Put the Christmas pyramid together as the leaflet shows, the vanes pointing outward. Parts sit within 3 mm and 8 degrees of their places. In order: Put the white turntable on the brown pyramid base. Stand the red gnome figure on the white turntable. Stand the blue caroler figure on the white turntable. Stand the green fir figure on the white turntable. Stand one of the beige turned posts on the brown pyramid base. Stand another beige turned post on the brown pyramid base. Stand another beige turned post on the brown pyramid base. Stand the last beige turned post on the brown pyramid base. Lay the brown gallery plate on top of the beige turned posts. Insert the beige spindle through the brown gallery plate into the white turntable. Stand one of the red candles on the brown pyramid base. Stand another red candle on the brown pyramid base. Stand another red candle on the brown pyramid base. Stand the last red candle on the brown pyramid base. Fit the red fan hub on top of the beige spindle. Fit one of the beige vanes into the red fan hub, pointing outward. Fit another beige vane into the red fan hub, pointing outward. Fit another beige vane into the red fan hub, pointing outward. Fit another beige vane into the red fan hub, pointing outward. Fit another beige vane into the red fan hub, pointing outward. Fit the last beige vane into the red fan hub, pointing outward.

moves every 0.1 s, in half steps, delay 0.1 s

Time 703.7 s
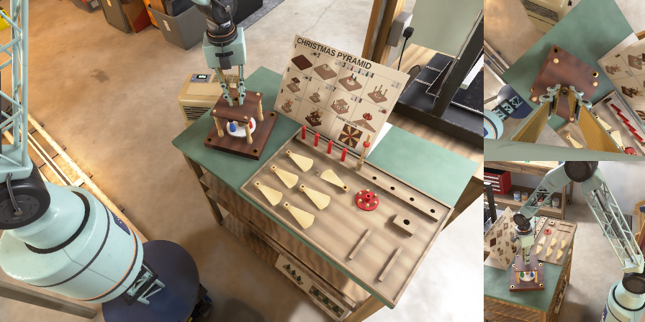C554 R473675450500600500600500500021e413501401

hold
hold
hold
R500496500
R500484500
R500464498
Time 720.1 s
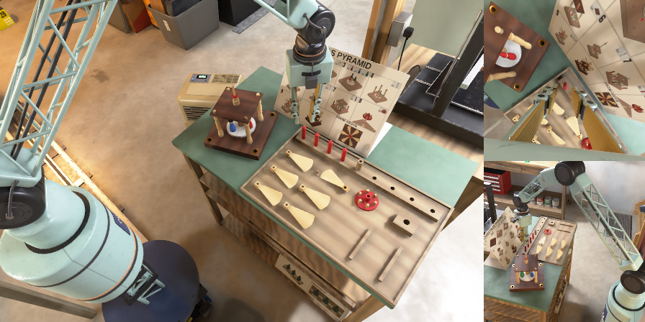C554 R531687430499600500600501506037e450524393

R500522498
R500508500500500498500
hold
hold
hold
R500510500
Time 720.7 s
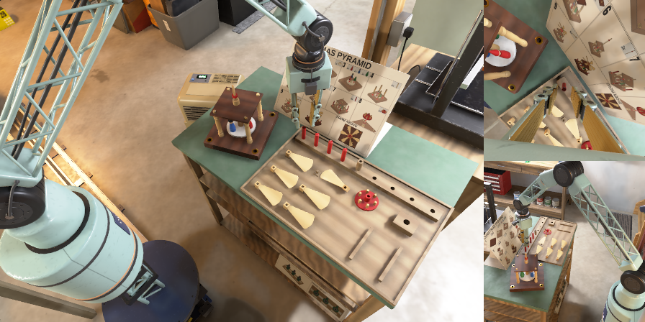C554 R532690430500600500600500506037e452527394

R498520502
R498538502
R500550500
R500552498
R500542500
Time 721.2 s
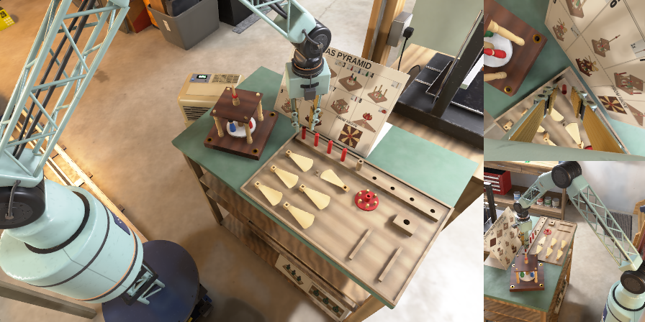C554 R531698430500600500600500506037e455530395

R500526500
R500520500
hold
hold
hold
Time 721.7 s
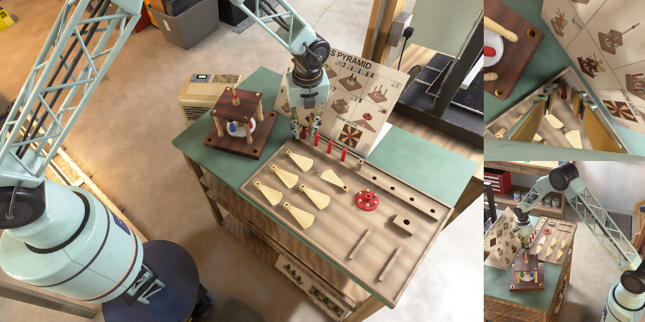C554 R531705430500600500600500506037e458535396

R500500500500500500462
hold
hold
hold
hold
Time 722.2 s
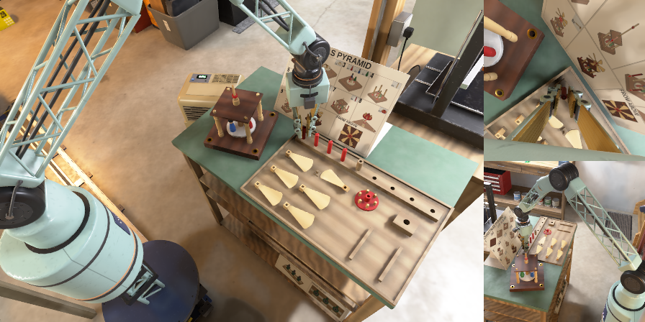C554 R531705430500600500600500506013e458534396

hold
R500498500
R500486500
R500470500
R498442500
R496420504500498500500
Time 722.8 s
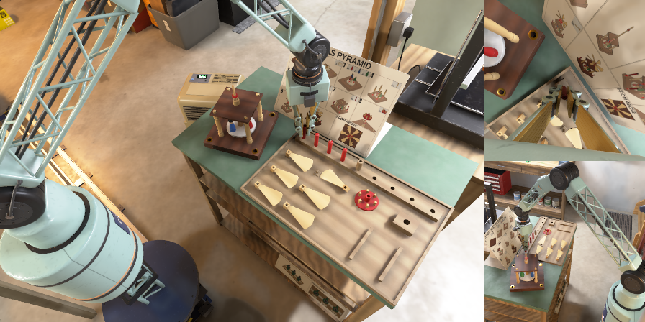C554 R532702430500600500600500506012e457533396

R488402511500496502500
R483398519500494502500
R471402531498490502500
R460408544498486502500
R451424556498482502500
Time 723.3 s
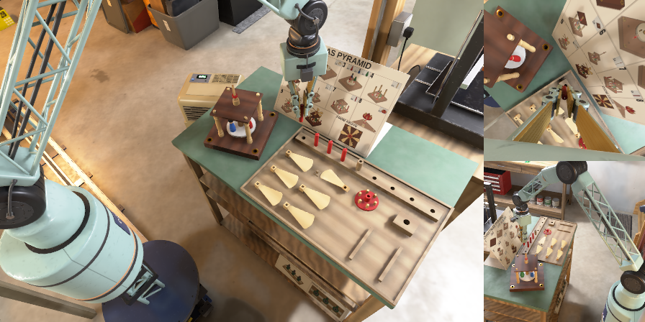C554 R527675435501600501599499512012e441516394

R443436565498480502500
R437450571500478504500
R435462571500478504500
R445478561500480504500
R454488550500484502500
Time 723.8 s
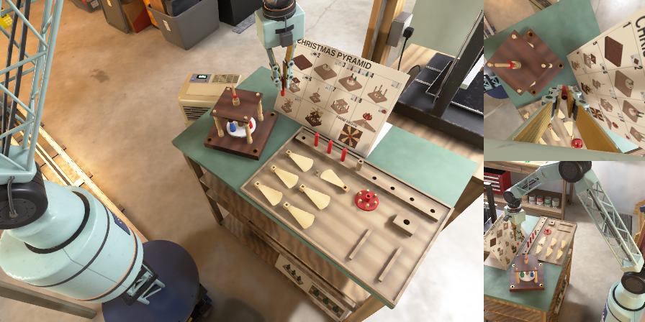C554 R513661451501600500596499528012e430510399

R464492540502486502500
R466492538502488502500
R456490548502484502500
R441488563500480502500
R427486571500476502500
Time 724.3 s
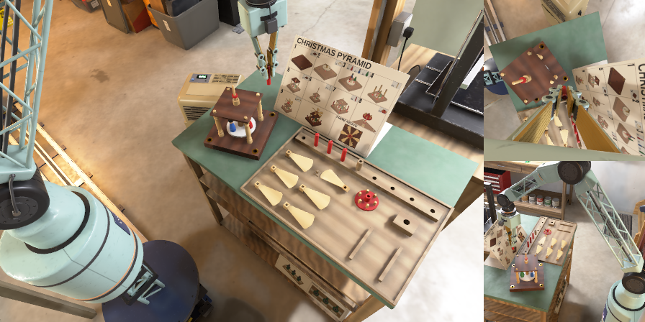C554 R500658465501600500590500543012e421507406

R423486574500474502500
R427486565502476502500
R434488555502480502500
R448490534502484502500
R455496518502486504500
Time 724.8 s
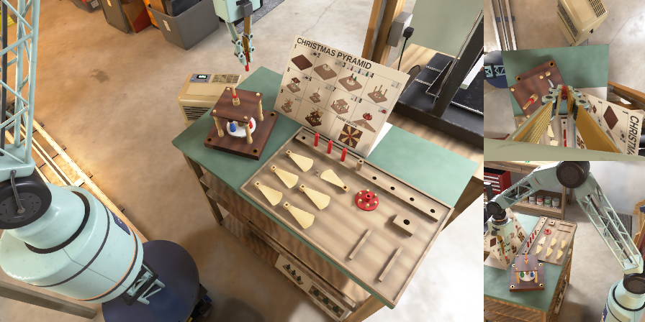C554 R483655480501600499580500560012e412505412

R450506502502486504500
R440518497502486502500
R436546495500486500500
R442574495500486502500
R456600496498490502500
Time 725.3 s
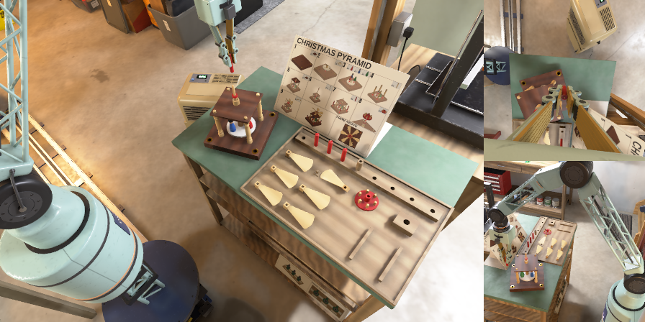C554 R466661482501600500570499571012e405503414

R470604495500494502500
R482604499502496502500
R490600500502496500500
R494588498
R496568498
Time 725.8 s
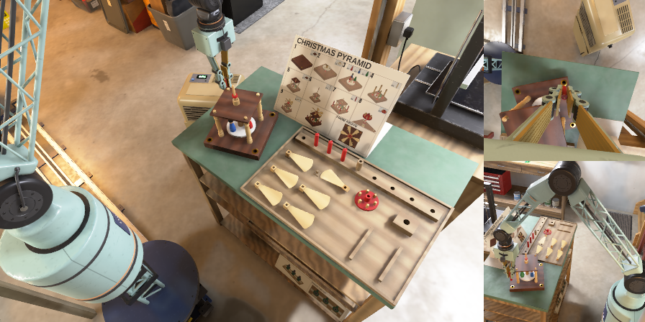C554 R460686481499600499567501575012e411512424

R498546500
R500528500
R500510500
R500502500
hold
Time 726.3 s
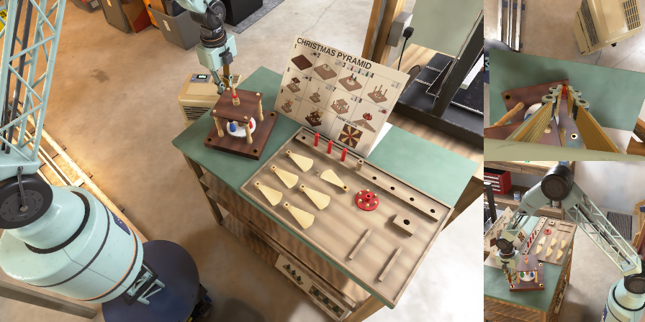C554 R460697481500600500566500575012e415517429

hold
R500502500
R500506500
R498508500
R498510500
R500510500
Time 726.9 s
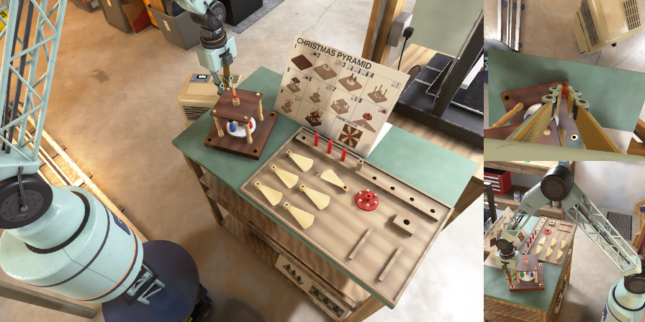C554 R460698481500600500566500575012e415518429

R500510500
R500510500
R500510500
R500510500
R500510500
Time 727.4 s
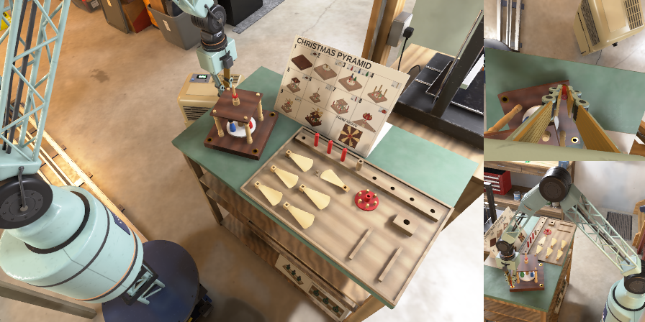C554 R460701481500600500566500575012e416519430

R500510500
R500510500
R500510500
R500510500
hold
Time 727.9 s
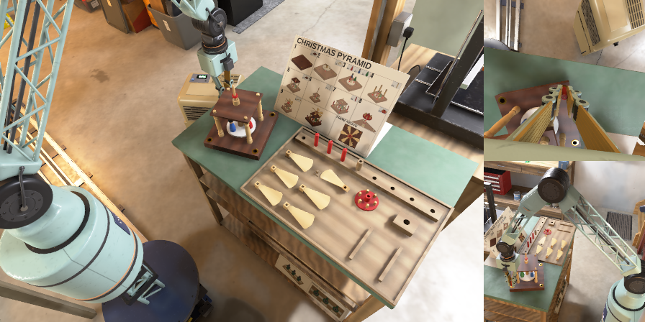C554 R460704481500600500566500575012e417521432

R500502500
hold
hold
R500502500500500500513
hold
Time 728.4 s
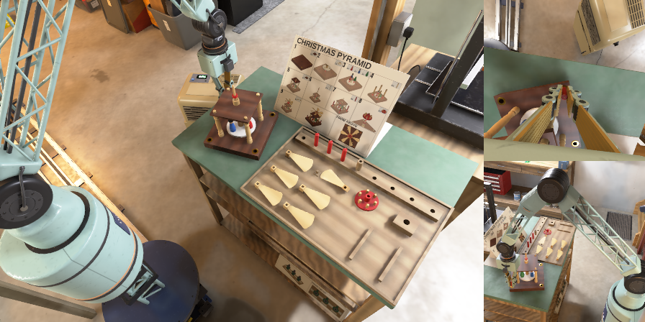C554 R460704481500600500566500575012e417521432

hold
hold
R500494500
R500480500
R500454500
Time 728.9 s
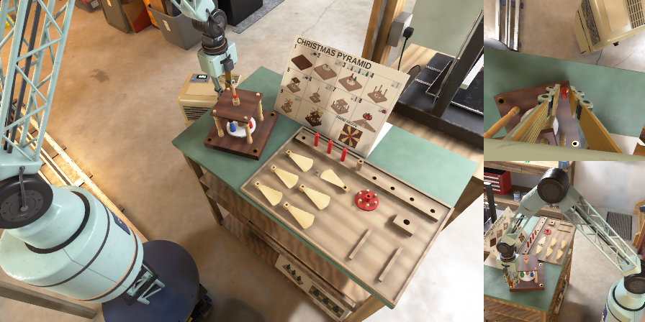C554 R460703481500600500566500575025e417520431

R500426500
R502404500
R504394500
R514390501498504502500
R524392503498506502500
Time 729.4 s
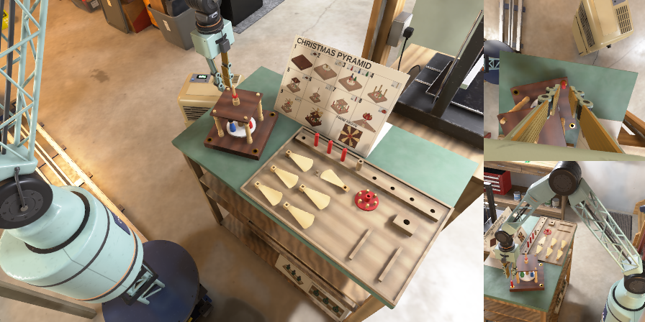C554 R461679481501600501567499574025e408507420

R542404504498508502512
R560424503498512502500
R570452503498514502500
R564478505498514500500
R556498497500512500500
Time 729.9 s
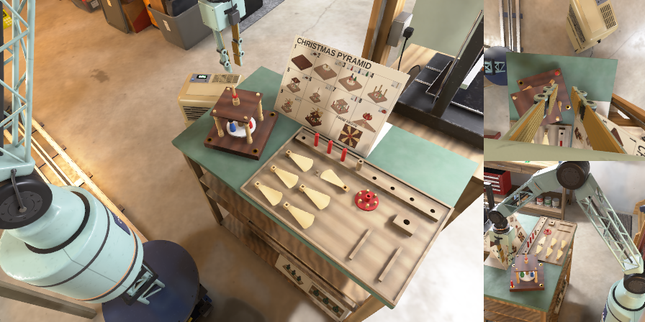C554 R475661482500600500575500567037e410505414

R551510488500512498500
R559514467500514498500
R568518447500518498500
R579520430500522498500
R581520424500524498500
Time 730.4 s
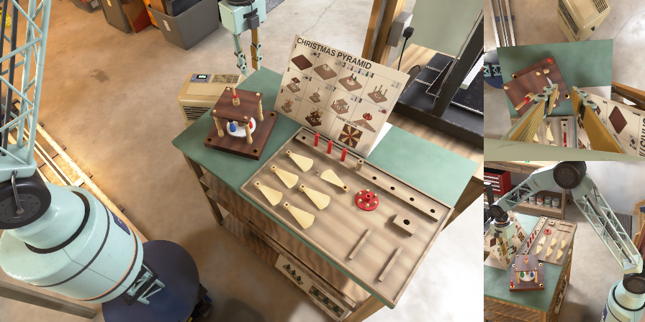C554 R490664474499600500582501557037e418509412

R579520422500524498500
R578522420500524498500
R578522420500522498500
R578520420498522498500
R578520420498524496500
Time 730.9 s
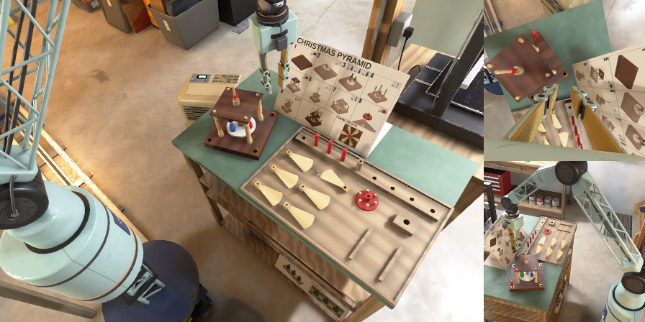C554 R513670451499600501593501536037e434514401

R576522418498524496500
R574524419498522498500
R576526420498522498500
R573532423498522496500
R569544427498520496500
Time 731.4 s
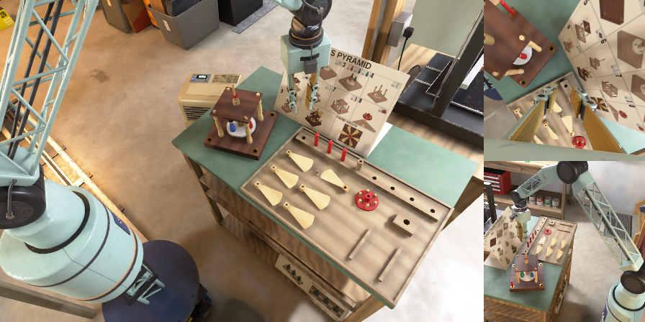C554 R531676432498600501599502517037e445519393

R555552441498516496500
R538560462500512496500
R519552481500506496500
R508538492498502496500
R500520500
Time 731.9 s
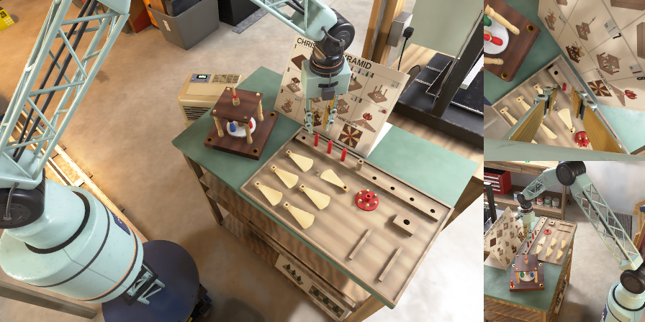C554 R542689421499600501600501506037e457529387

R498508502
hold
hold
hold
R500508500
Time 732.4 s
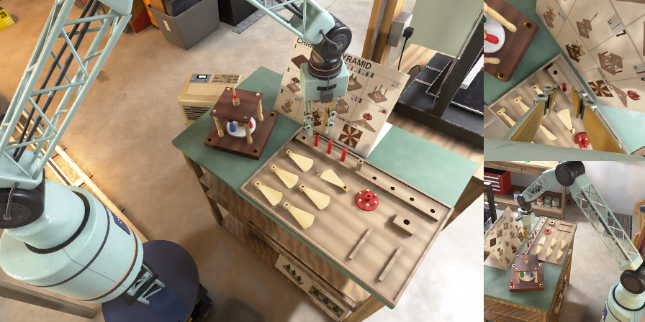C554 R541691421500600500600500506037e457530388

R500520500
R500538500
R500550500
R500550500
R500542500
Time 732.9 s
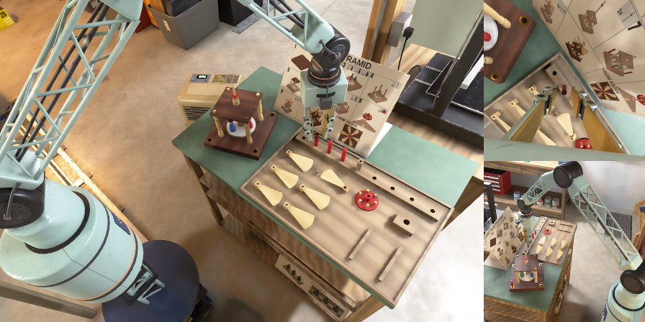C554 R541699421500600500600500506037e460533389

R500528500
R500518500
R500510500
hold
hold
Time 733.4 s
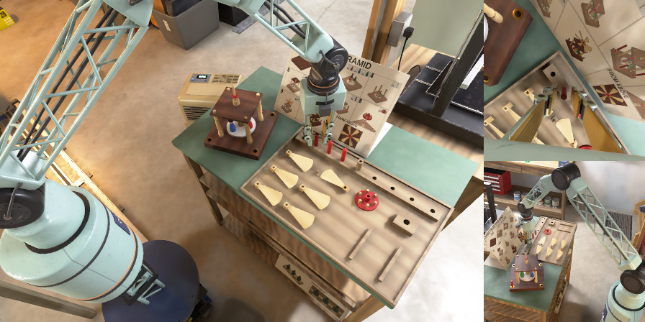C554 R541705421500600500600500506037e463537390

R500500500500500500462
hold
hold
hold
hold
hold
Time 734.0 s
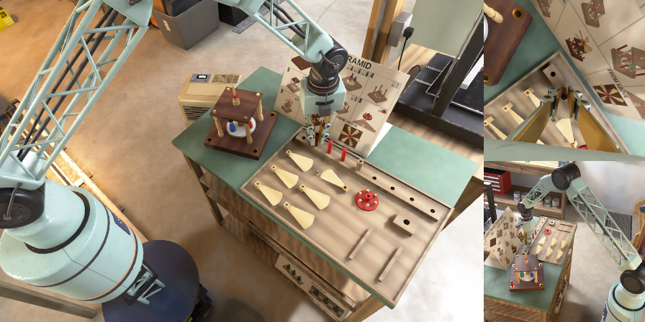C554 R541705421500600500600500506013e463537390

R500496500
R500486500
R500470500
R498442500
R494418498500502500500
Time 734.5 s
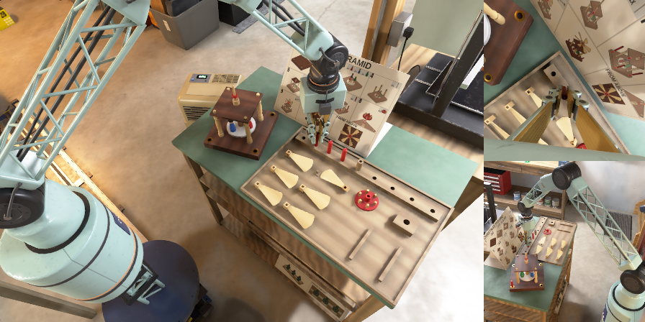C554 R542702421500600500600500506012e462536390

R480400499500506502500
R468400499500508502500
R448406500498514502500
R430416499498520504500
R414432498498524504500
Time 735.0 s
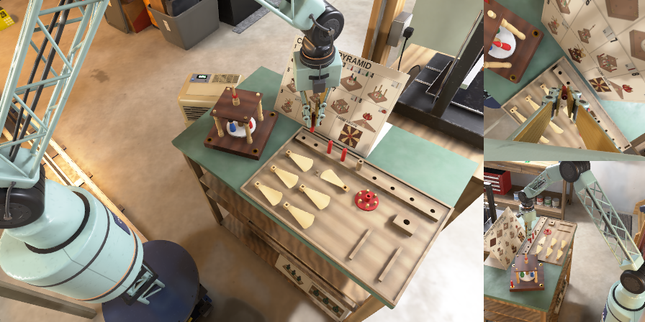C554 R535678421502600501600498499012e448519386

R404446498500526504500
R396462499500528504500
R396474499498528506500
R408486498498526506500
R422492500498522506500
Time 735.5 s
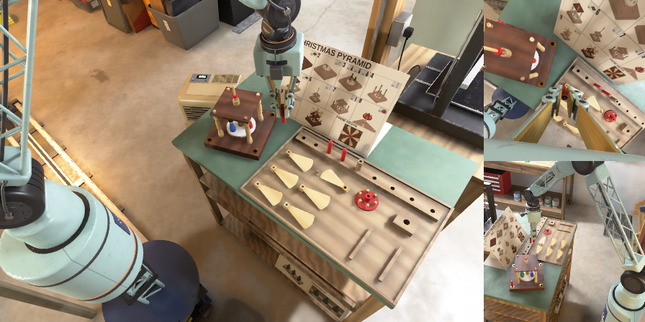C554 R510665420503600501597498475012e427502382

R438496499500516506500
R448498500500514506500
R440500499500518504500
R422500500500522502500
R402498501500526502500
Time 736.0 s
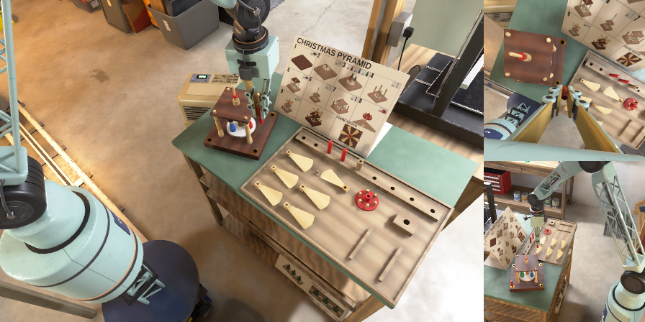C554 R493663420501600500591500459012e417495381

R392496503500528502500
R390498503498530504500
R392498505500530504500
R408498508500526506500
R422498512500522506500
